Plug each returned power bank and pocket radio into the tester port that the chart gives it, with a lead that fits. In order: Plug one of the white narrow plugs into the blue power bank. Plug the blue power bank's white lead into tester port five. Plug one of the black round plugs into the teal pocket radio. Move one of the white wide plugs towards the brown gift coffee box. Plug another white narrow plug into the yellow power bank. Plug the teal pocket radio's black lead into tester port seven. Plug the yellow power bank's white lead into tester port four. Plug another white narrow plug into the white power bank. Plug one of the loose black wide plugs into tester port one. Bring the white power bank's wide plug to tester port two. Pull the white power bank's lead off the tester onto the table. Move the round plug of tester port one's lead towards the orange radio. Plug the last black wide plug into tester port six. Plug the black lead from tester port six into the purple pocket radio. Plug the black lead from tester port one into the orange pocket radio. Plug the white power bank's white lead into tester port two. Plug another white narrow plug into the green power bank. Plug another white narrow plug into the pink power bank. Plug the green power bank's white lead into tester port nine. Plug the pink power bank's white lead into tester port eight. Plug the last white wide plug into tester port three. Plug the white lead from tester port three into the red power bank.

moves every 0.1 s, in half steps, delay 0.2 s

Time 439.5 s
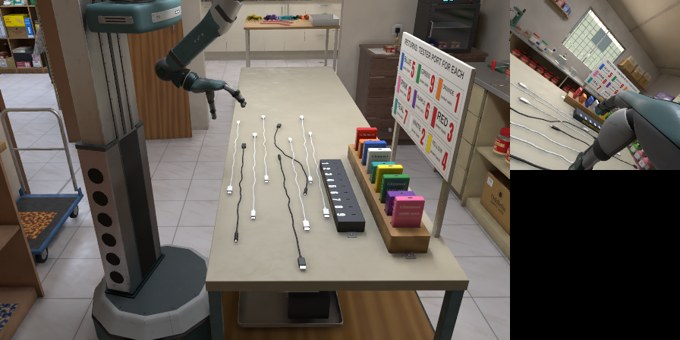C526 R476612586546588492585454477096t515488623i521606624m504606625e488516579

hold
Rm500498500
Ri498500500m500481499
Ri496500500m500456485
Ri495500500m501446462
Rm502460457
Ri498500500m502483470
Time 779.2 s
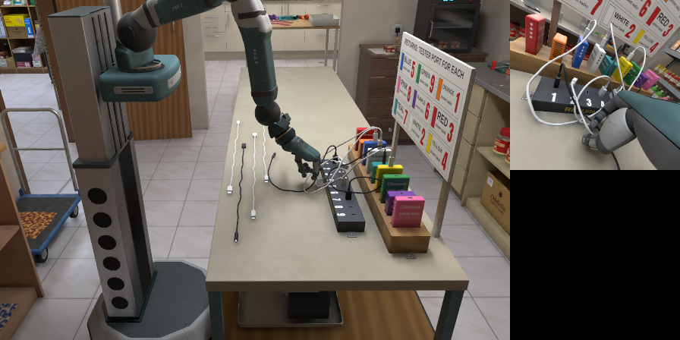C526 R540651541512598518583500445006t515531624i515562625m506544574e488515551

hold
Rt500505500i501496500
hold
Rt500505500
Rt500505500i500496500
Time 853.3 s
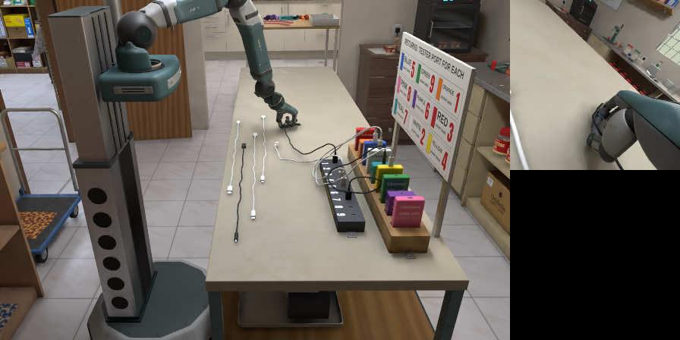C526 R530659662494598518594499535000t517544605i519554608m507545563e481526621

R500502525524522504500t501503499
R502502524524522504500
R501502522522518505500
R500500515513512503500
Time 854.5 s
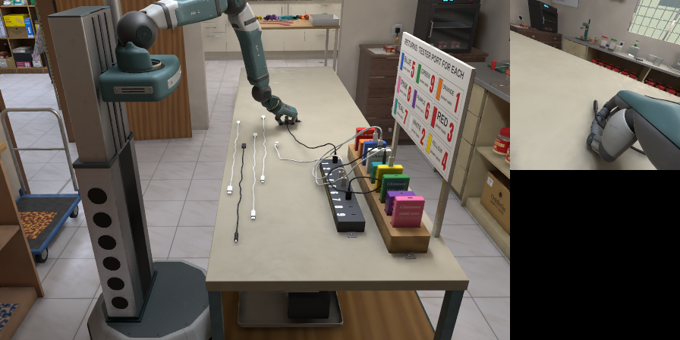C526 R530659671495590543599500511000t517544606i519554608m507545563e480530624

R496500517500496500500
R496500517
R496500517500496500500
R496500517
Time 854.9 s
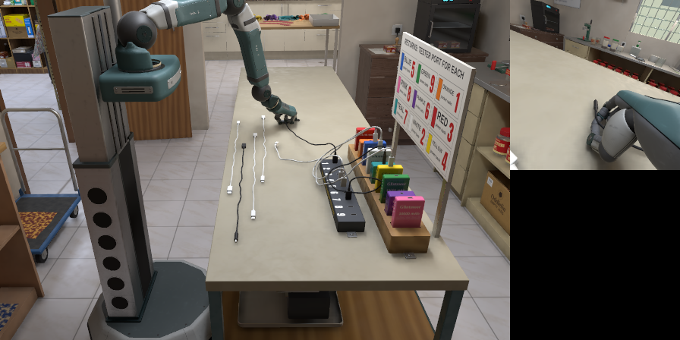C526 R529659674495590543599500513000t517544606i519554608m507545563e479531625

R496500517500498500500
R495500514500498500500
hold
hold
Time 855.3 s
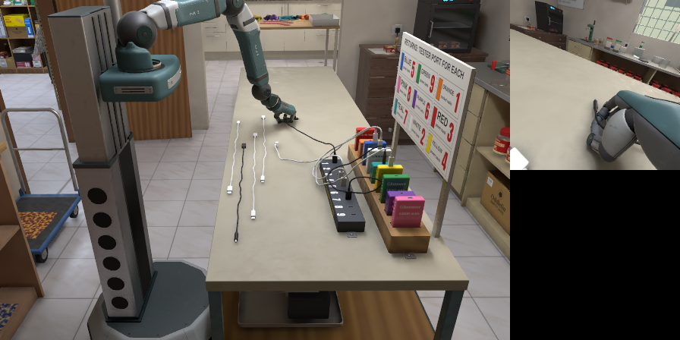C526 R528659678493590543599500515000t517544606i519554608m507545562e478532627

hold
hold
hold
hold
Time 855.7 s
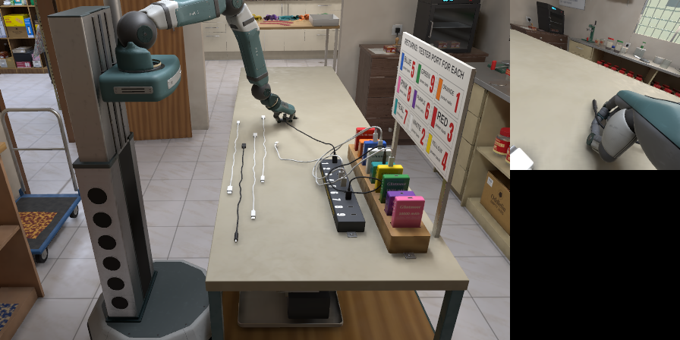C526 R528659678493590543599500515000t517544606i519554608m507545562e478532627

R501500504
R498500507500498500500
R496500509
R498500509500498500500
R499500511
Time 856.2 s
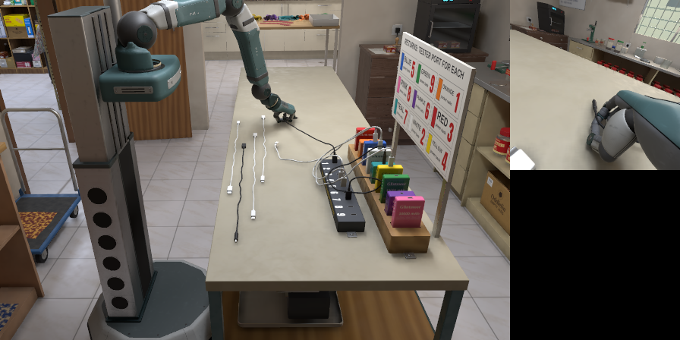C526 R528659679493590543599500516000t517544606i519554608m507545562e477532628

R497500511500498500500
R496500509
R498500509500498500500
R500500506
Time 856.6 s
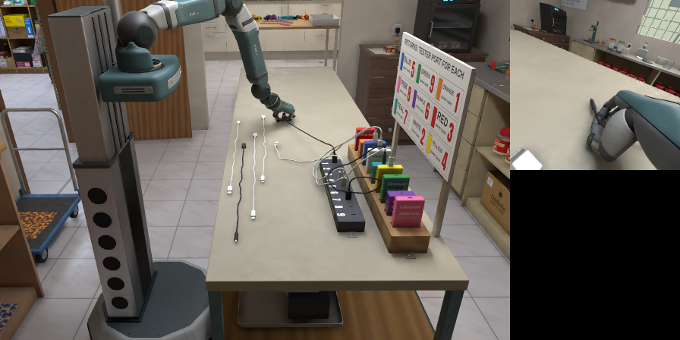C526 R527659681492590543598500517000t517544606i519554608m507545562e477532628

hold
hold
hold
hold
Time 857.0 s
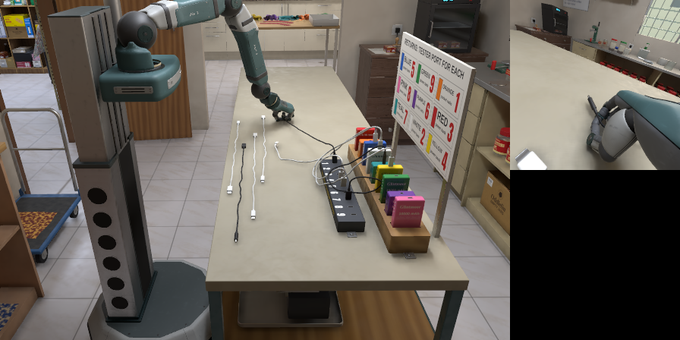C526 R527659682492590543598500518000t517544606i519554608m507545562e477532629

hold
R502500491500502500500
R505500480500504500500
R508500475500504500500
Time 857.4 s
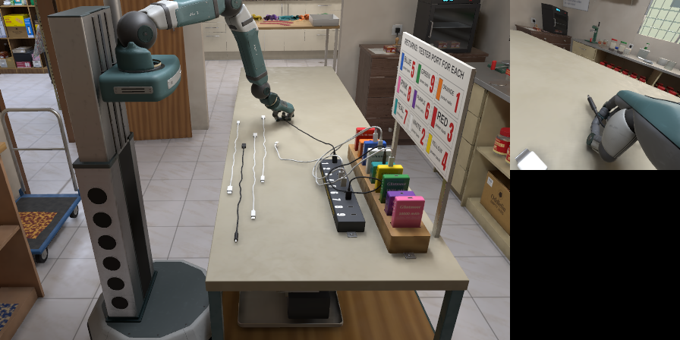C526 R527659682492590543598500518000t517544606i519554608m507545562e477532628

R508500475500504500500
R508502475500504500500
R507502478500504500500
R504500484i500497498
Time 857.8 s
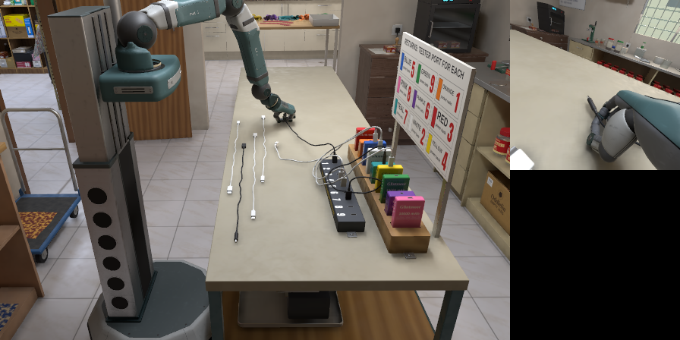C526 R528659677494590543599500515000t517544606i519554608m507545562e478531626

Rm500500501
hold
Ri501496498
hold
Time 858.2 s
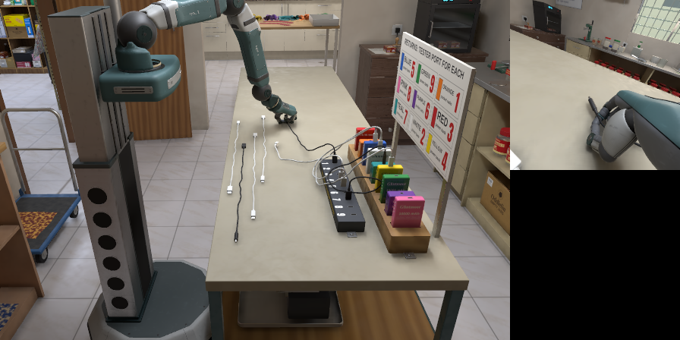C526 R529659675494590543599500513000t517544606i519554608m507545563e479531625

hold
Rt501499500i500500499m500499502
Rt500490502i499508500m500500506
Rt499484501i498513500m500498508
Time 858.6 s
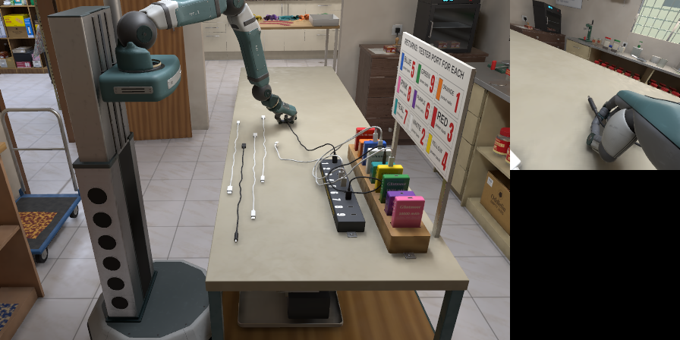C526 R529659675494590543599500513000t517544606i519554608m507545563e479531625

Rt499486501i498512500m500499509
Rt500487501i499508499m499500507
Rt500490501i499505499m499501506
Rt500492500i500502500
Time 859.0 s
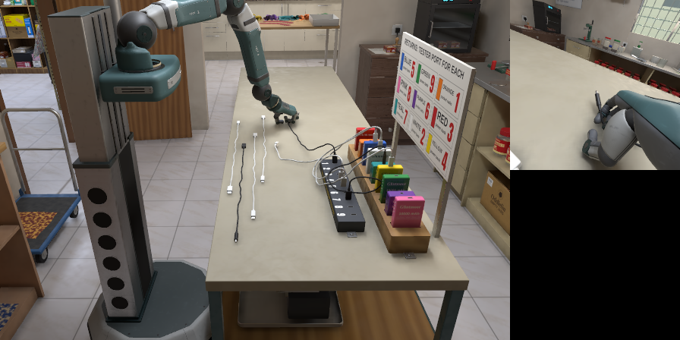C526 R529659675494590543599500513010t517530606i517567608m507543573e479531625

Ri500500501
Rt499498500i500498500
Rt499498500i499500500m500500499
Rt499502499i500498499m500499497
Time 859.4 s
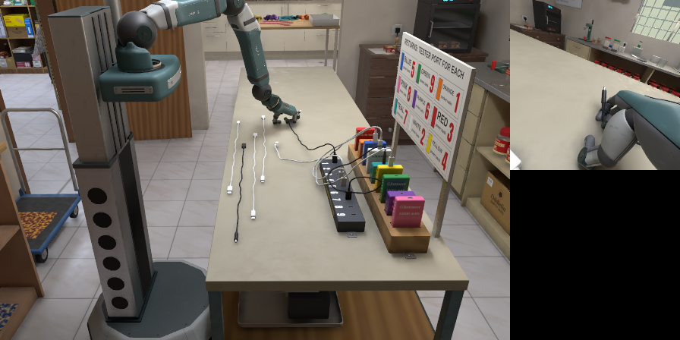C526 R529659675494590543599500513020t518521606i517570608m506544577e479531625

Rt500505499i501496499
Ri501497499m500500497
Rt500504500i501497499m501500497
Rt500503500i500497499m501500497
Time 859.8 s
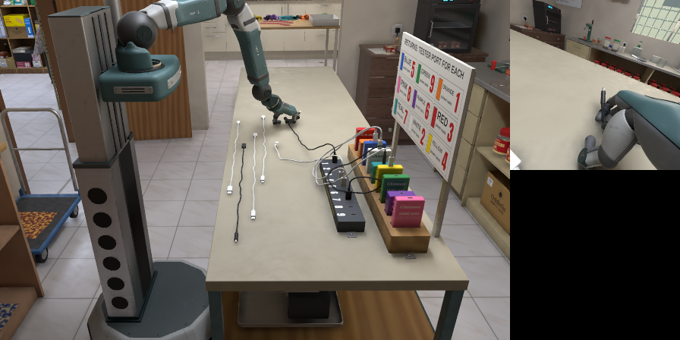C526 R529659675494590543599500513016t517524605i517567607m506543574e479531625

Rt500503500m500500497
Rt500503500i500498500m500500497
Rt500498501i500503502m500501504
Ri499504502
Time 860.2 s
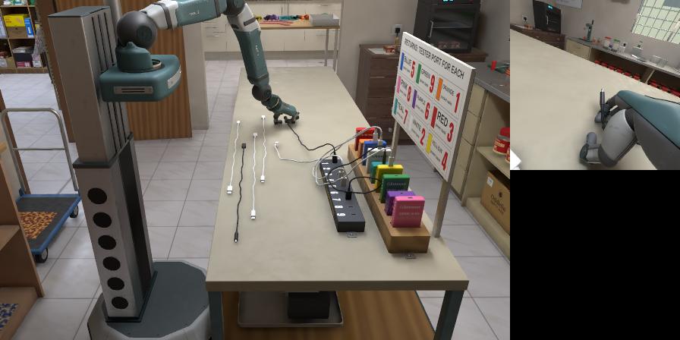C526 R529659675494590543599500513010t518528605i518564606m506543570e479531625

hold
Rt499498501
Rt499498501
Rm499500501
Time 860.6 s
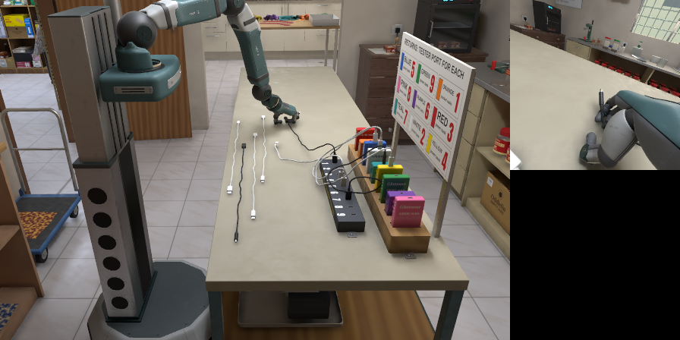C526 R529659675494590543599500513014t518527606i517568608m507544574e479531625

hold
hold
hold
hold
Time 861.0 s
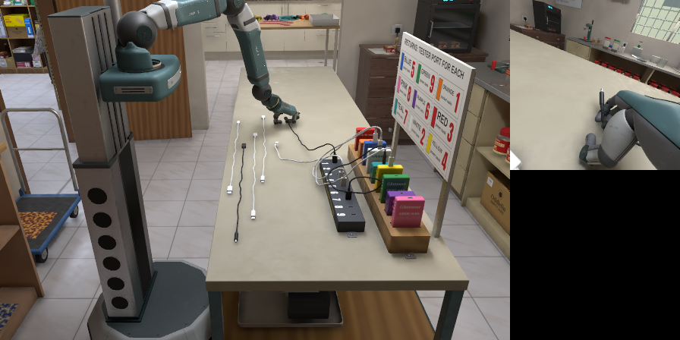C526 R529659675494590543599500513015t517526607i517568608m506544575e479531625

Rm501500500
hold
Rm500500499
Rt499500500
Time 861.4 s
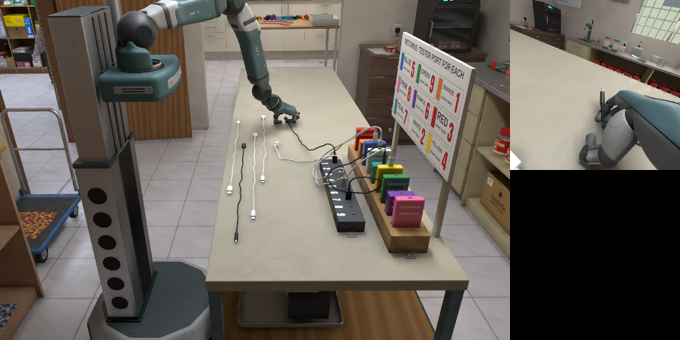C526 R529659675494590543599500513015t517526607i517568608m506544575e479531625

Ri500499499
hold
R501500498498498500500t498491501i499508499
R503494495491494498500t498482509i498520512
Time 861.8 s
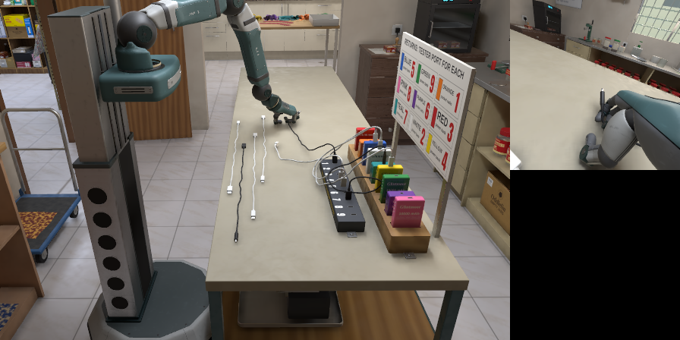C526 R529659675494590543599500513014t517526606i517568607m506544574e479531625

R506486492487488497500t496472514i498521514m500500501
R506486490485486498500t495477511i499516512
R506494492485486498500t498485505i499511506
R506496492485486498500t496493500i500504502
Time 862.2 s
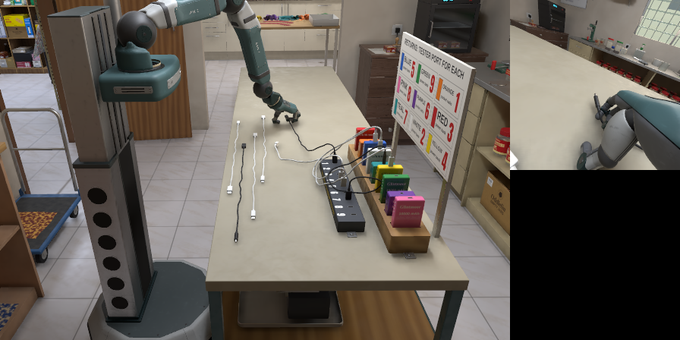C526 R530656673494593537598499519043t517507618i515586620m506544574e479527624

R506494492486486495500t498500499
R509492494488486495500t499507500i499500500
R511490493489488497500t501508500i500496498
R511492493489488497500t501507500i500495498
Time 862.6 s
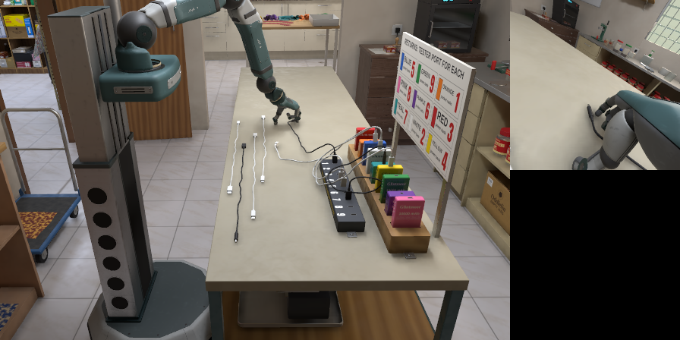C526 R532655671493596526596499529055t514498620i515592623m506544575e479525623

R511494493489488497500t500504500
R511494493489488497500
R509494494491490496500t501500500
R503496497495494497500t499500500
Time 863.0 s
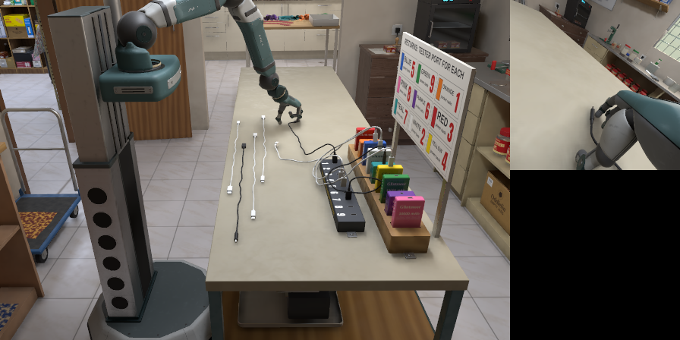C526 R534653669493598517593500538044t514506620i515587621m506544575e479524622

Rt499500500
R500500500t501500500
hold
hold
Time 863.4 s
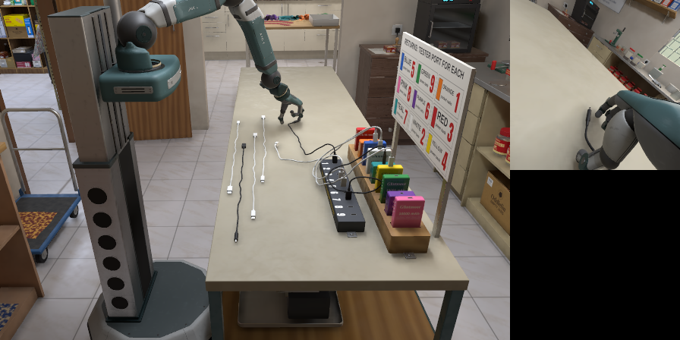C526 R535653669494599514591500541044t515507620i515587621m506544575e479524622

R503502503509512502500t500500499i500499498
R508504506517522504500t501508492i501488487
R508506506522526505500t501512486
R508504508524526504500t501510489i501491491
R508504508524526504500t501508494i501494498
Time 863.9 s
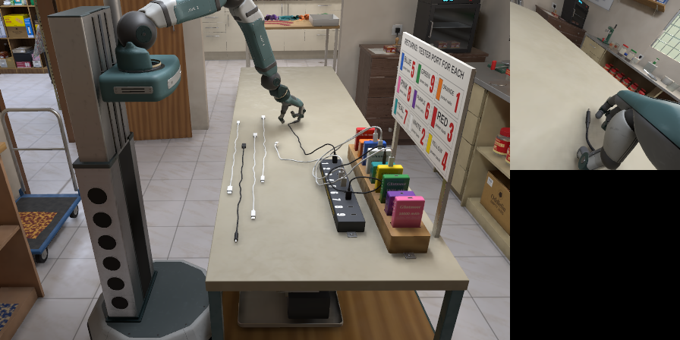C526 R536653670494597525596498529030t516515613i516576610m506544575e480525622

R510504508524526506500t500504498i500498499
R510506508524526506500t500501499i500498499m500500499
R508504506524522504500t500501500i500498500
R505502503515514502500t500502500
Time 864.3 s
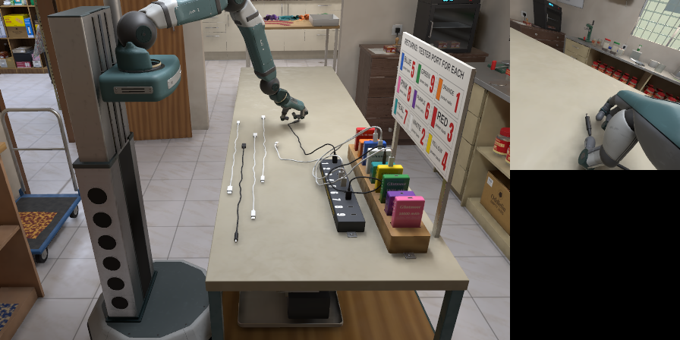C526 R538654673496590543600499510021t516521606i517572607m506544575e481529622

Rt500499500i500499500
Rt500502499i500497499m500500499
R500502500t500501500i500499500m500500501
R500508500504502499500t501503499i501497499m500500499
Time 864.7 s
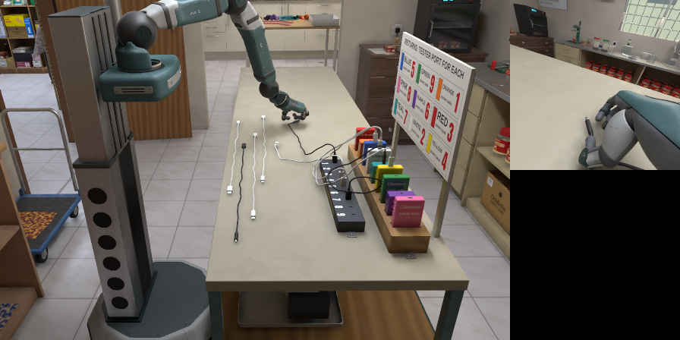C526 R539654674498587549600500504019t516522606i517569607m506544574e481530622

R500514500506506500500t501500500i500501500m500500501
R500516498506506500500
R500516498504504499500
R500514500502502500500
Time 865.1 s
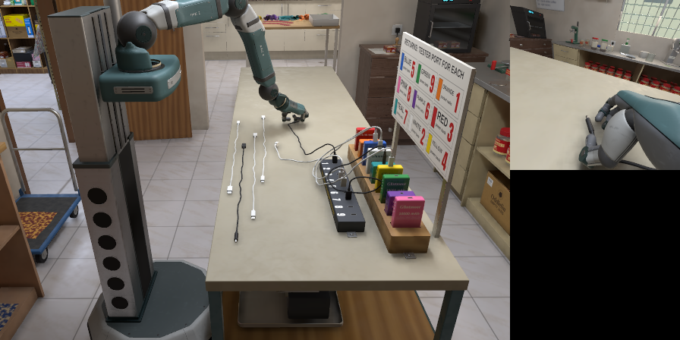C526 R539657674499585552600500501017t517524606i517569607m506544574e481533623

R500512500
hold
R500502500
Rt499500501
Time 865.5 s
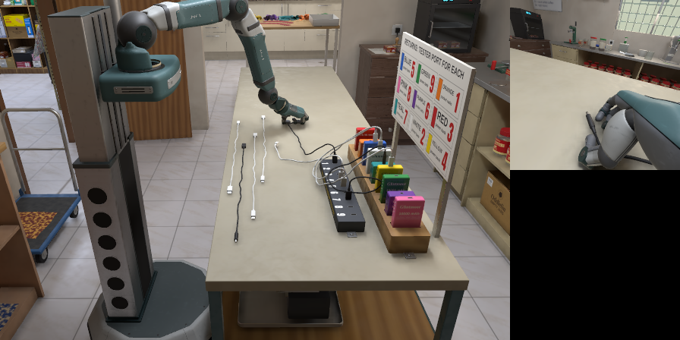C526 R539659674500585553600500500018t517523606i517569607m506544574e482535623

hold
Rt500505501i500496501
Rt500505500
R500502500i500495500
Ri501495500
Rt500502500i501495500
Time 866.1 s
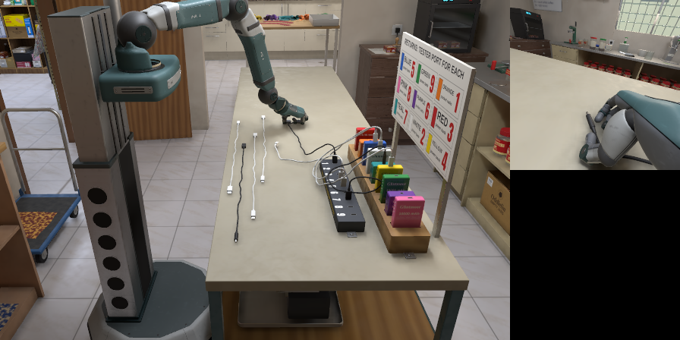C526 R539659674500585553600500500012t518528606i517566608m506544574e482535623

Rt500502500i501495500
Rt500503500i500495500
Rt500503500i499500500
Rt500504500
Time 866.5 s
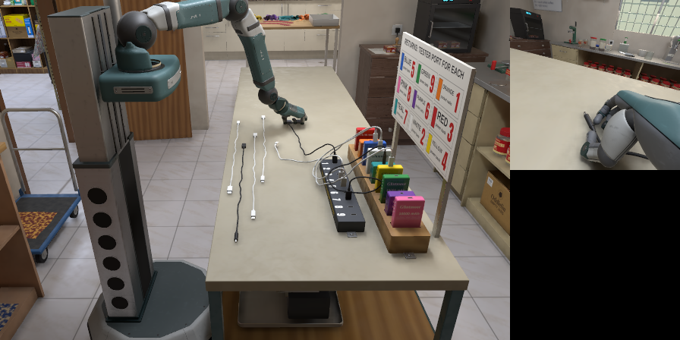C526 R539659674500585553600500500006t518531606i518560608m506544574e482535623

Ri500502500
Rt500504500
hold
Rt500501500
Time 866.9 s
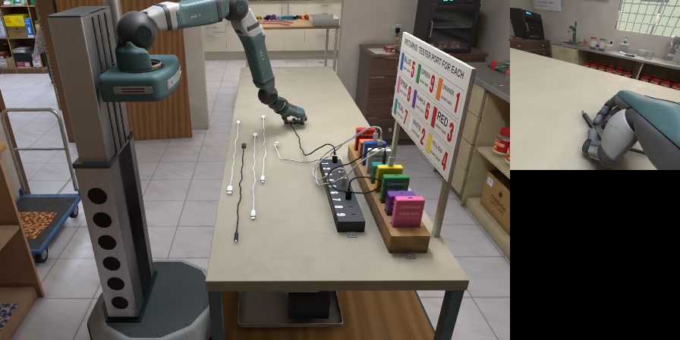C526 R539659674500585553600500500002t518535606i518560607m506544574e482535623

Rt499499499i500498499m500500499
Rm500500497
Ri500498500
Rt500501500m500500497
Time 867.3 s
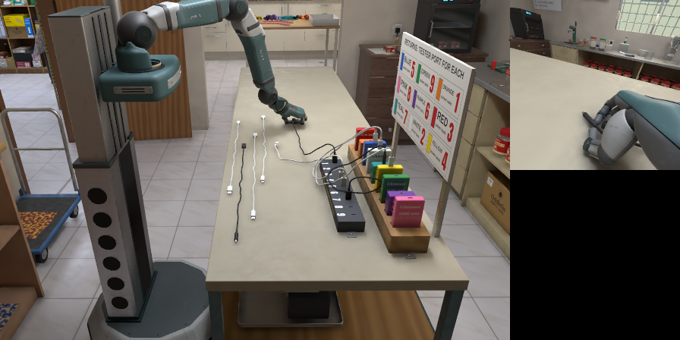C526 R539659674500585553600500500001t518535605i518559607m506544573e482535623

Rm500500497
Ri500499500m500500497
hold
hold
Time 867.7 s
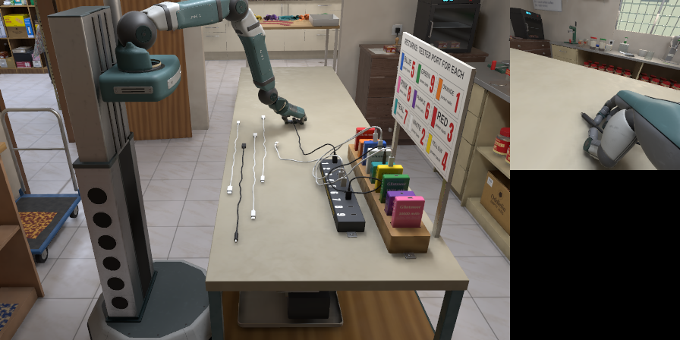C526 R539659674500585553600500500000t518536605i518558607m506544569e482535623

Rt500501500i500499500
hold
hold
Rt500501500
